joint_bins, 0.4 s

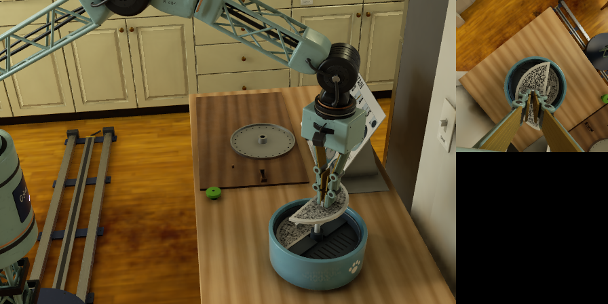R joints 21 56 60 0 66 -64, 966 -353 212, -1 1 -100, -69 73 2, 7. Torso joints 214. Base. Camera 649 -1434 1079, 6 83 -55, 99 -10 -3

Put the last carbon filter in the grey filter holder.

134 144 111 129 128 142 0 128 128 128 128
